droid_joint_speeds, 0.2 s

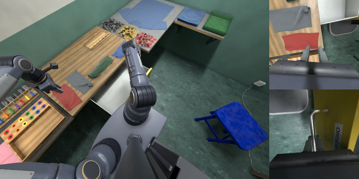R joints 41 77 -38 144 -36 -73 -115, 140 -314 711, 29 0 -96, 96 2 29, 12. L joints -4 47 38 79 -44 79 -54, 502 24 1032, 0 0 -100, -97 26 0, 26. Torso joints 544. Base. Head -55 66. Camera 7 -50 1534, 23 -33 -91, -82 -57 0

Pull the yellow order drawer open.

[0.08, 0.05, -0.04, 0.00, -0.05, -0.07, -0.04, 1.00, 0.00, 0.00, 0.00, 0.00, 0.00, 0.00, 0.00, 0.77, 0.000, 0.000, 0.000, 0.00, 0.00, 0.00]
